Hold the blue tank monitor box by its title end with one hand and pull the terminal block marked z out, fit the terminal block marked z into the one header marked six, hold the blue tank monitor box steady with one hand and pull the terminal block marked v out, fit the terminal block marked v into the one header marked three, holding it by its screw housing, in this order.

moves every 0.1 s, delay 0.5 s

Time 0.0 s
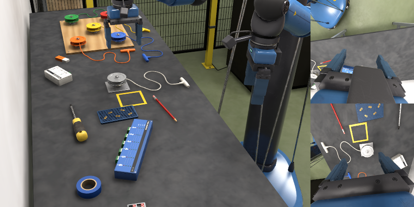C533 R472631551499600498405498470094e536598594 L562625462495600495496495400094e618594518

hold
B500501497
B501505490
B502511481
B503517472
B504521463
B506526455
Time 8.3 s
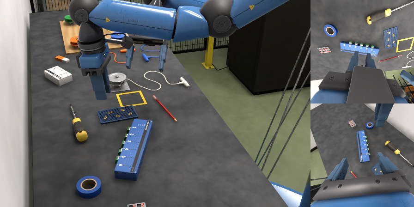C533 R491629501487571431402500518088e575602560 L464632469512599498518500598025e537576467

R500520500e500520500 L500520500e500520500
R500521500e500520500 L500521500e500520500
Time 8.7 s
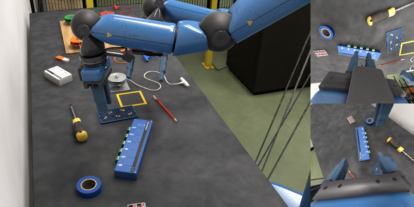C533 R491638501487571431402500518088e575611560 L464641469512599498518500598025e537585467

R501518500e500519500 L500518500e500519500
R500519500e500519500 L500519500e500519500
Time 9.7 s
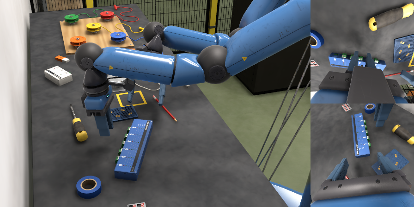C533 R491658501487571431402500518088e574633560 L464662469512599498518500598025e537608467

R500503498 L501503500
R500508493 L505508499
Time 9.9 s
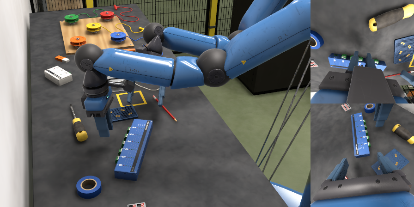C533 R490659501487571431402500518088e574634560 L464662469512599498518500598025e537609467

R499513488 L508513499
R499516485 L509516498
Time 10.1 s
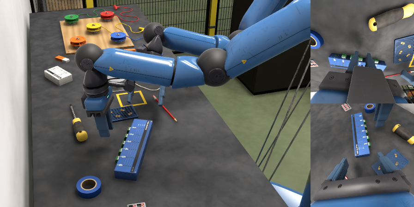C533 R491659501487571431402500518088e574634560 L464662469512599498518500598025e537608467

R498517484 L509515498
R497516484 L509513499
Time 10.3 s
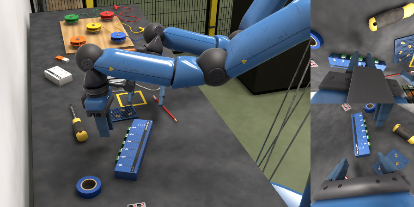C533 R491659501487571431402500518088e574634560 L464662469512599498518500598025e537608467

R497514486500500500460 L509510499
R498511488500500500460 L510509498
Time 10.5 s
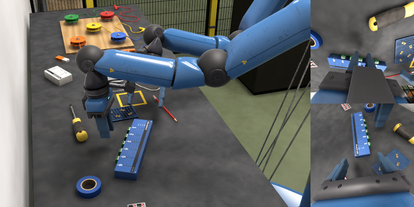C533 R491661499487571431402500518088e574634560 L465664469512599498518500598025e538610467

R499508492500500500460 L509507498
R500504497 L508507499
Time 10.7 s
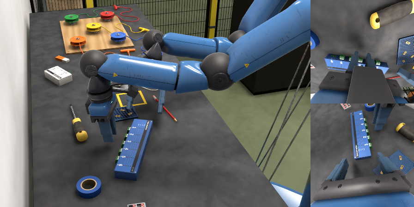C533 R490664496487571431402500518088e574634559 L467667469512599498518500598025e540612466

L506505499
R500499500500500500460
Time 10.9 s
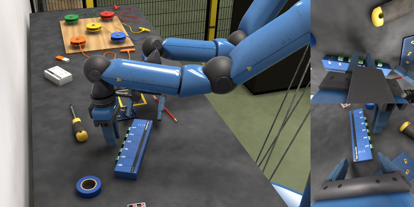C533 R490668492487571431402500518088e573633557 L469670469512599498518500598025e542614466

R500500500500500500460
R500500500500500500490
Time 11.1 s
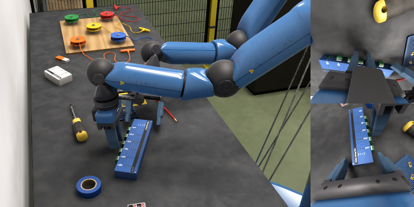C533 R489671489487571430402500518088e572632556 L471672468512599498518500598025e544617466

R500500500500500500490
R500500500500500500490
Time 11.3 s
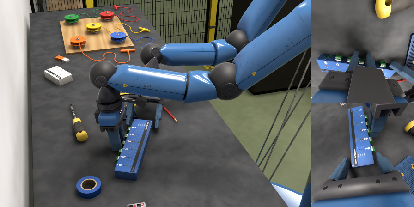C533 R489672489487571431402500518073e572632555 L473674468512599498518500598025e545619466

hold
hold
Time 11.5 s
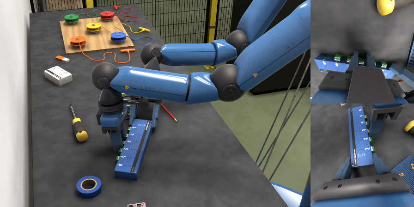C533 R489672489487571431402500518060e572632555 L473675468512599498518500598025e546619466

hold
hold
hold
hold
L500499500499500500475
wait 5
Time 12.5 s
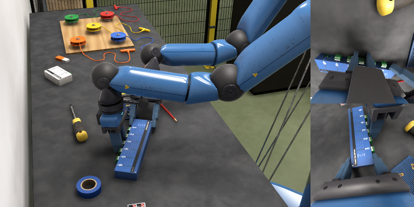C533 R489672489487571431402500518060e572632555 L473675468512599498518500598025e546619466

hold
hold
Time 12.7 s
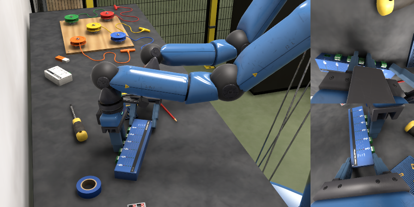C533 R489672489487571431402500518060e572632555 L473674468512599497518501598025e546619466

hold
R501500500 L499499501500500501500
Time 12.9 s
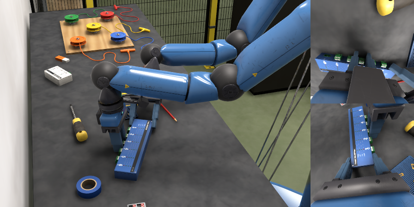C533 R489672489487571431402500518060e572632555 L473674468512599497518501598025e546619466

R502501500500499499500 L497499501500501501500
R503501500500498499500 L495499501501501501500
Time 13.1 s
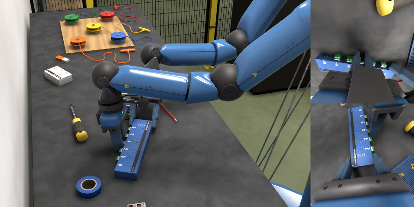C533 R489672489487571431402500518060e572632555 L473674468512599497518501598015e546619466

R504502499 L494498502501501502500
R505502499500496499500 L491498502500503503500
R506502499 L489497503500503503500
L487497504500503503500
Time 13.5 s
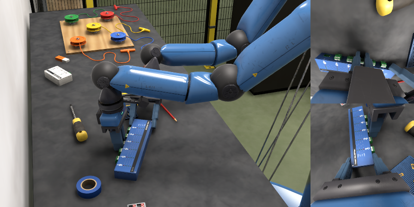C533 R489672489487571431402500518060e572632555 L473674468512599497518501598015e546619466

L489497504500503503500
R500501500500500499500 L495501500500498499500
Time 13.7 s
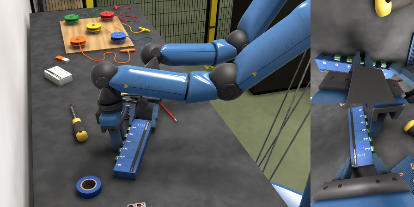C533 R489672489487571431402500519060e572632555 L473674468512599498519500598015e546619466

R498501500500502500500 L499503497500494497500
R498501500500502500500 L501502498500496497500
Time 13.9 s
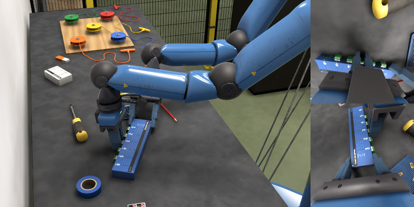C533 R488672489486571431402500520060e572632555 L472674468511599497521500598015e545618466

hold
L500500500
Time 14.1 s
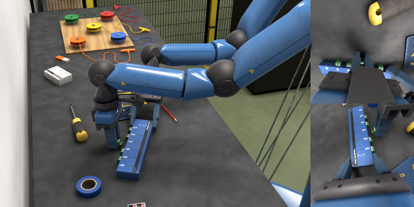C533 R490672489489571430401500516060e572632555 L469674469509600497524501597015e544617467

hold
R500501500500500500528 L500499498
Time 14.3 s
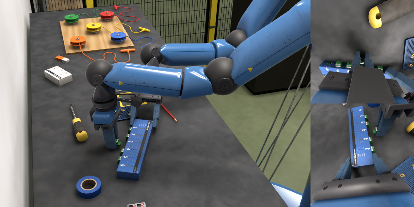C533 R490672489489571430401500516060e572632555 L468674469510599497521501598015e542615467

L498498491
L496498483
